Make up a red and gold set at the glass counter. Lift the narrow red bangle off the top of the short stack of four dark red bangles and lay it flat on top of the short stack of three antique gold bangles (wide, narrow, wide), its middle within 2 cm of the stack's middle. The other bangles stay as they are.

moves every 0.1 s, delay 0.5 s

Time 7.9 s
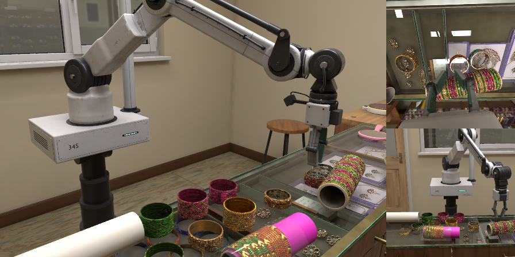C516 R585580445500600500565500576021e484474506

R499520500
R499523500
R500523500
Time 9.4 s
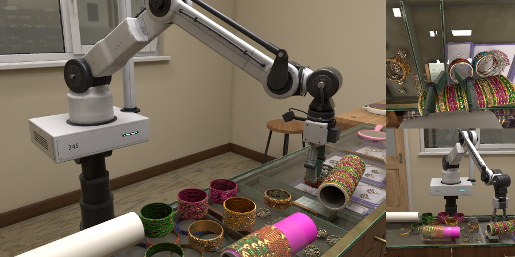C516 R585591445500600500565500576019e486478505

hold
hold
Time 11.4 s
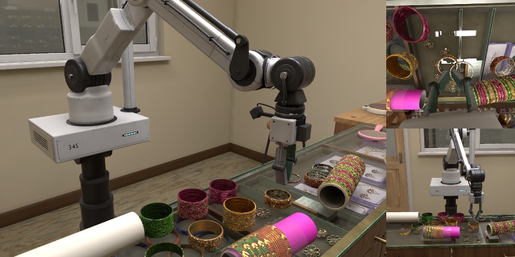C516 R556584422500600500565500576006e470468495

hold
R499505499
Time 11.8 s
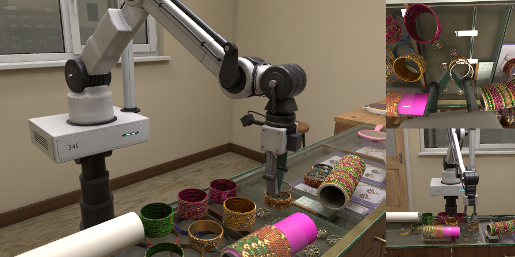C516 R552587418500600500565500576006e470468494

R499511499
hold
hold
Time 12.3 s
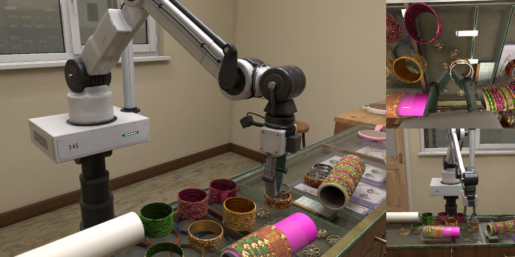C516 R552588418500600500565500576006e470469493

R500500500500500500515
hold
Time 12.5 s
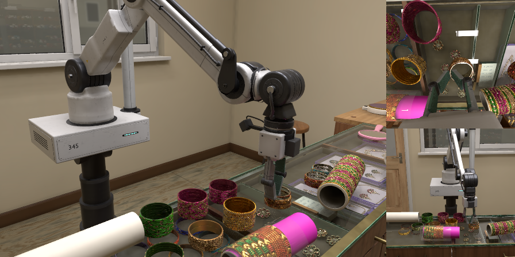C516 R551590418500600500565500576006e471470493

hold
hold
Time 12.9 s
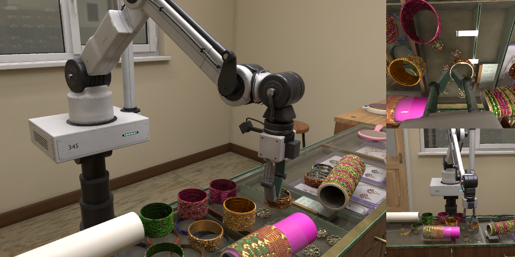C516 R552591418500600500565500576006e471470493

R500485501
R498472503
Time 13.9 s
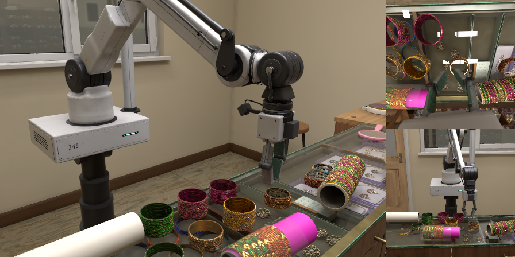C516 R549576421500600500565500576021e465461498

hold
hold
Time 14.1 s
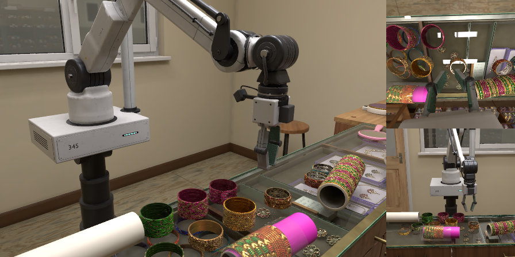C516 R547569424500600500565500576021e462456501

hold
hold
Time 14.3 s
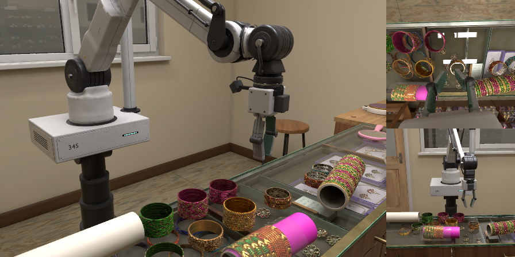C516 R545566425500600500565500576021e460454503

hold
hold
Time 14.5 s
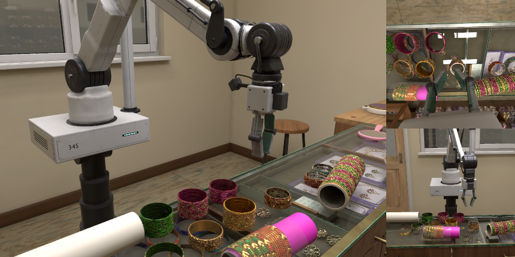C516 R545566425500600500565500576021e460454503

hold
hold
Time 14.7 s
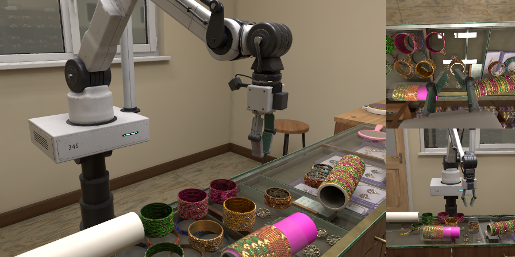C516 R545566426500600500565500576021e460454503

hold
hold
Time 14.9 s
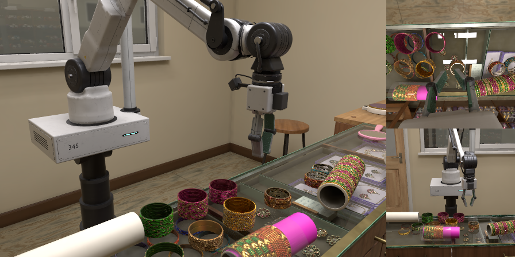C516 R545566426500600500565500576021e460454503

hold
hold
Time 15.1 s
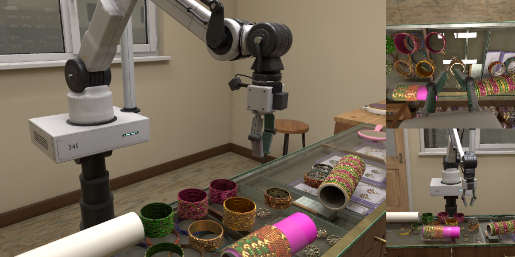C516 R545566426500600500565500576021e460454503

done
